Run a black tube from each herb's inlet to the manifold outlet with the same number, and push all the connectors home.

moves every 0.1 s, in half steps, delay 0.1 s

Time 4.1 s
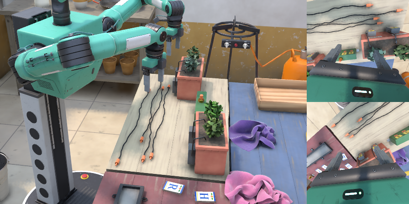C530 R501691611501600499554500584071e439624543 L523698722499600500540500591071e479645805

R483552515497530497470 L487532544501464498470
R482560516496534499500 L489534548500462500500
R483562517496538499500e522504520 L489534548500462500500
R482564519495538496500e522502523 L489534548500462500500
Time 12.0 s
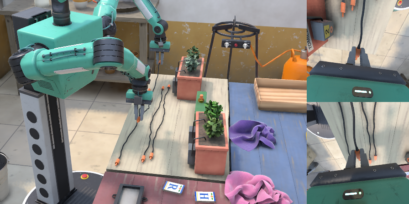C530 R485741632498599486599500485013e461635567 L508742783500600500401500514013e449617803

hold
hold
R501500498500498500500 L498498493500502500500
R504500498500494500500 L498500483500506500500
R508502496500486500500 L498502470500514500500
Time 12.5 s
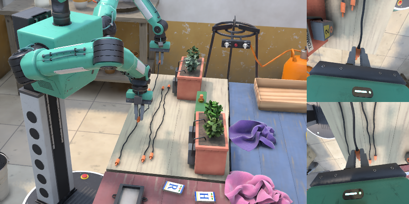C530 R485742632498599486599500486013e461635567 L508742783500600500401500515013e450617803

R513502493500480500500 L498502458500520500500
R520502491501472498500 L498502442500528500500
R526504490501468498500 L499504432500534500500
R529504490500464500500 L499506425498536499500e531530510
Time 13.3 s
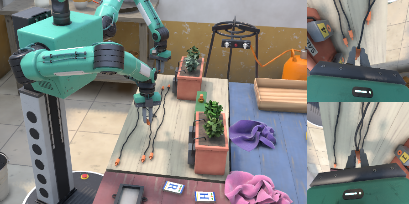C530 R495743629504599487596500527013e461639564 L508745758500600500416500554013e460624804

R532504490500462500500e503510500 L499506419500538500500
R530504491500462500500e501508498 L500506420498538499500
R530504491501460498500e501512496 L502506422498538499500
R529506490501460498500 L509504425500538500500
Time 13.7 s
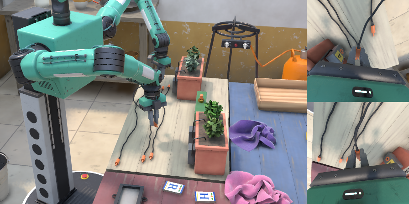C530 R503745626508599488583500556013e462642563 L509746740500600500437500578013e473640806

R530504488500462500500 L515504427500538500500
R530504488500462500500 L524506432500538500500
R530504491500462500500 L535506435500538500500
R529506493501462498500 L544504440500538500500
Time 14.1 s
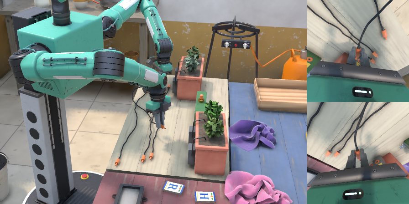C530 R510746624511599491563500577013e462645561 L513748725500600500462500592013e484660804

R530504491501462498500 L550502442498538499500
R529504490500462500500 L554502443500538497500
R528504491500462500500 L554504443501538498500
R529510493501462498500 L553508445500534500500
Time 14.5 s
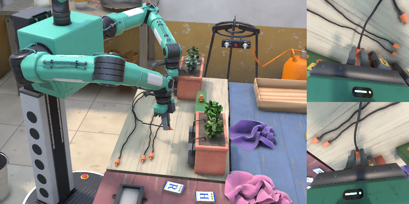C530 R517748622512599495539500592013e462649560 L525748713500600500489500599013e494682797

R530514491501464498500e506522502 L556512447500530500500
R528522491500470500500 L552520455501524498500
R527526496500476500500 L547526464500518497500
R523528498498484499500 L539530475498512499500
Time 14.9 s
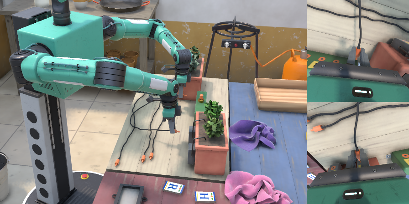C530 R524752621513599498516500599013e463654560 L537752702499600500510500600013e501696787

R517524498500490497500 L530528483e517524473
R511518499501494498500 L518520491501502498500
R507512498 L508510496
L503504500
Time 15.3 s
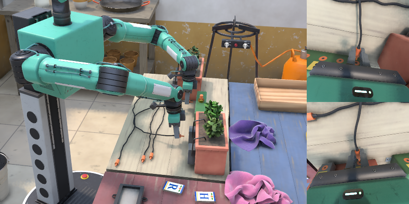C530 R527757620514599499509500600013e464658561 L543757699500600500514500599013e503699784

hold
hold
hold
L500498500
L504498501
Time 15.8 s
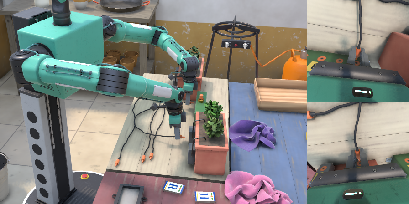C530 R528758620514599499509500600013e464658561 L543758699500600500514500599013e503700783

L510498500
L516500500
L516500500
L514498499
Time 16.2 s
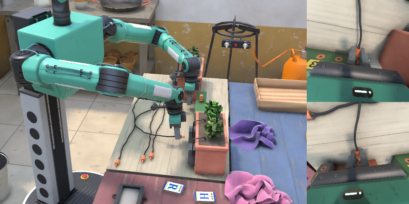C530 R528758620514599499509500600013e464658561 L546759699500600500514500599013e504700783

L517498498
L523498498
L527498496
L528500497
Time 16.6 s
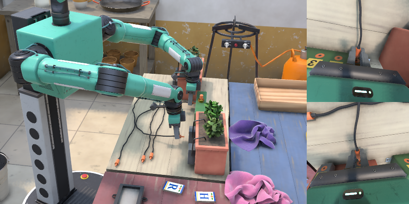C530 R527757621514599499509500600013e464659562 L546759699497600501515500599013e505701781

L528500497
hold
hold
L525498497
L521498496
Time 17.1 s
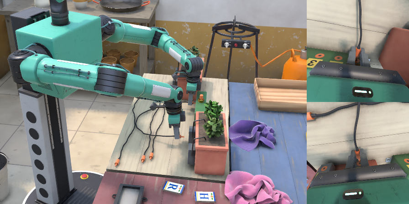C530 R527757620514599499509500600013e464659562 L546758699496600501515499599013e505701781

L514496496
L507494495
L503492497
L495496496
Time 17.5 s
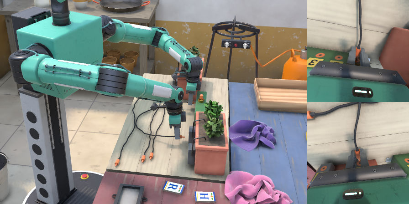C530 R528758620514599499509500600013e464659562 L547758699499600501514499599013e505701781

L498496496
L504496495
L512496494
L518496494
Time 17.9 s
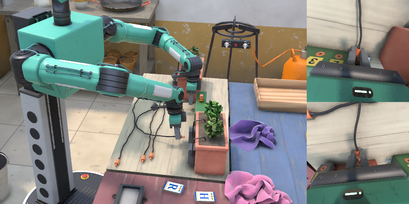C530 R528758620514599499509500600013e464658561 L547758699499600501514499599013e505701782

L518496494
L512496494
L512496494
hold
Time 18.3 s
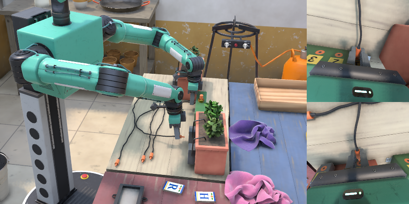C530 R528757620514599499509500600013e464658561 L548758699498600501514499599013e505701780

hold
L515496494
L518496494498500493500
L525496495498500490500
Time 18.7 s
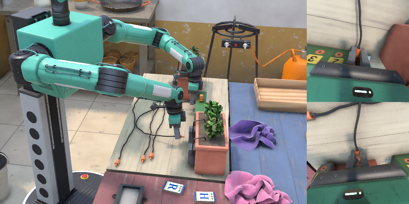C530 R527757620514599499509500600013e464659562 L549758699498600501514499599013e506702780

L529494496498502490500
L528494494498500490500
L531494494
hold
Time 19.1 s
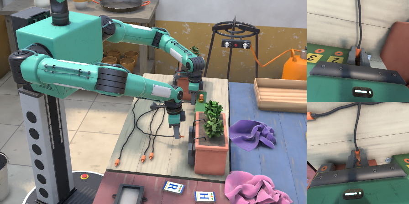C530 R527757621514599499509500600013e464659562 L550758699500600501514499599013e506702780

hold
L522494495498500493500
L515496497497500495500
L507496498497500497500
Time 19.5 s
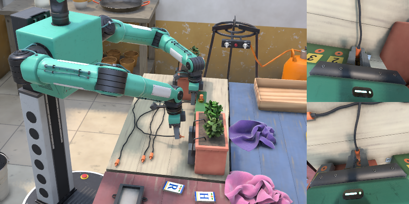C530 R528757620514599499509500600013e464659562 L550758699500600501514499599013e506702780

L498496499498500499513
hold
L496498499
hold
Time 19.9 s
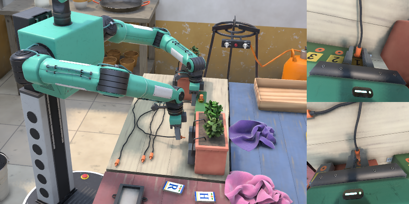C530 R528758620514599499509499600013e464659561 L551758698500600500514500599026e506701780

hold
L496494499
L498488499
L496474499
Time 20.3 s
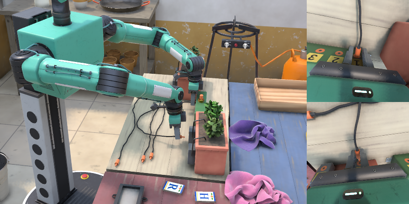C530 R528758620514599499509500600013e464658561 L550757699500600500514500599026e505701781

L496460499
L495444496
L496430489499500502474
L504424473496500505500
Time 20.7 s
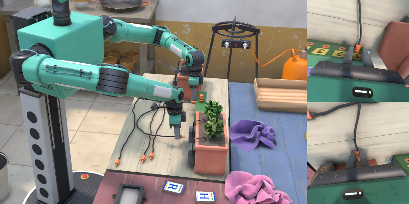C530 R528758620514599499509500600013e464658561 L549748698500600500514500599026e506699781

L513426456494500508500
L521432437491500508500
L528438422488500508500
L534446411487500510500e551506415
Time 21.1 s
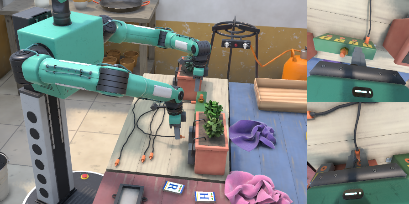C530 R528758620514599499509500600013e464658561 L554732686494600493514508599000e515700769

L536450405486502511500e554486415
L536458403487502510500e549486411
L537468401487500510500e541498405
L539482398486500511500e535504400
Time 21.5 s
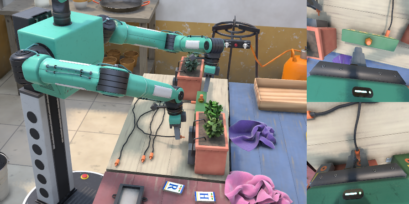C530 R528758620514599499509500600013e464658561 L561724668487598485514517597000e523698756

L541490396486500511500
L541494396487500510500
L540496394487500510500
L540498394485500509500
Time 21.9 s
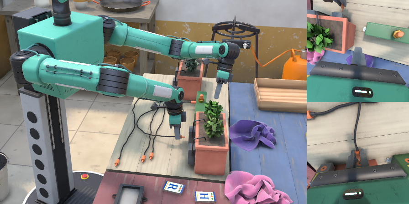C530 R528758620514599499509500600013e464658562 L572721643476594474512529595000e530698728

L541500396484500510500
L537508404484500510500
L533520416485500509500
L525540435488500508500
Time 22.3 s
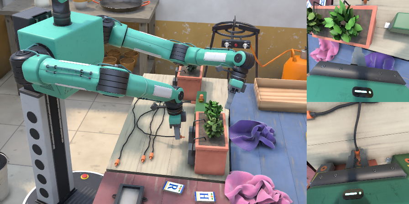C530 R528758620514599499509500600013e464658562 L579722625469589465510539591000e532696711

R497498500 L515558453488500508500
L506574474488500508500
L500584490491500505500
L496584499495500503500
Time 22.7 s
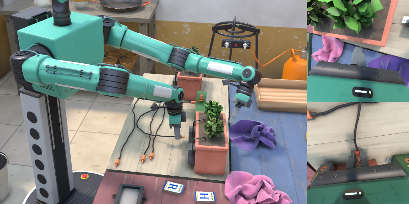C530 R528758620514599499509500600013e464658562 L583735616463583458508548588000e530696697

L492576501497500500500
R501498498 L489562501
R504498498 L486548501
R508500496 L486532501
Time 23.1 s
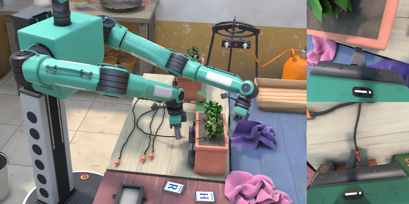C530 R529758620514599499509500600013e464658562 L581752615462582456507550586000e526704695

R513500497500498500500 L487520503
R515498497 L490510502
R515498497 L492504501
R513498497 L493498499
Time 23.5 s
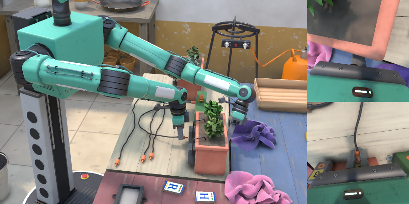C530 R532758620514599499508500600013e465660563 L580755616462582456507550587000e526706696

R513498497 L492496501
R513496497 L489496501
R513496497 L489498501
L489500501
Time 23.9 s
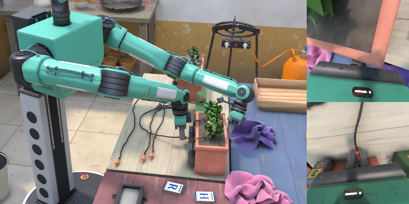C530 R533758619512599499508500600013e465661564 L578755616463582456508550587000e525708698

L487500500499500502500
hold
hold
hold
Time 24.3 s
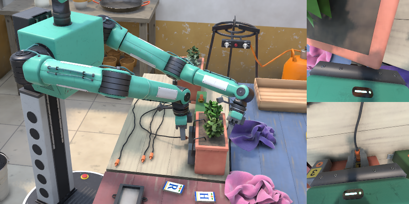C530 R534758619512599499508500600013e466661564 L578755616463582455507550586000e525709699

R511496499499500494500 L484498500
R515496497 L480498499
R523496498499500492500 L474500500
R529496496 L470502499
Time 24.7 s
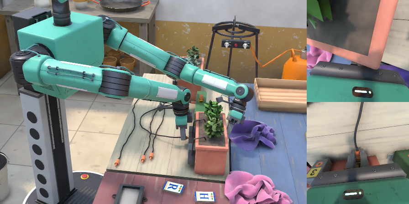C530 R534758619512599499508500600013e466661564 L579755616464582455507550586000e525709700

R534496497500500490500 L466504498
R531494497500500487500 L464504497
L463506495
R532494495
